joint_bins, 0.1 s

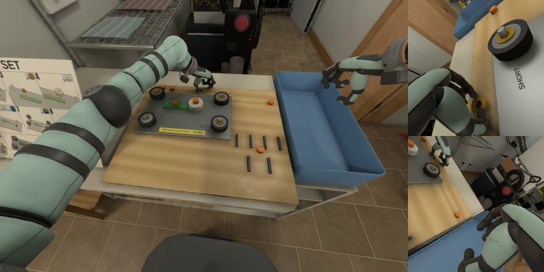R joints 90 90 -60 118 107 -74 55, 527 -253 184, 0 0 -100, 94 34 0, 22, tips 13 16 90, 14 63 91, 5 37 62. L joints 90 26 -57 30 118 -71 -26, 720 84 20, 0 0 -100, -51 86 0, 12, tips 14 -22 91, 14 -55 92, 5 -38 54. Torso joints 164. Base. Head 7 42. Camera 195 10 446, 56 10 -82, 12 -99 -3

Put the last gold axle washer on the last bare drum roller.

129 129 129 128 129 127 128 68 128 128 128 128 128 128 128 128 128 133 145 106 161 122 144 167 0 128 128 128 128 128 128 128 128 128 127 128 128 128 128 128
